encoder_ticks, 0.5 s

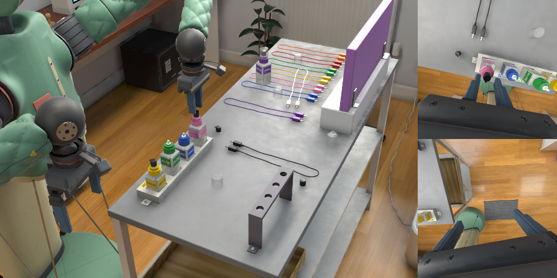R joints 110 82 -85 128 107 -107 48, 523 -444 287, 0 0 -100, 0 -100 0, 110. L joints 124 49 -118 134 105 -75 68, 539 166 163, 0 0 -100, -17 -99 0, 30. Torso joints 570. Base. Camera 1051 -1091 998, -29 76 -58, 95 32 -4
3295,2980,1081,3500,3269,827,2599,110,3464,2609,702,3577,3243,1200,2820,30,570,0,0,2048

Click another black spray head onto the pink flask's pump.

3294,2980,1080,3500,3269,828,2599,110,3447,2607,694,3580,3219,1211,2828,30,570,0,0,2048
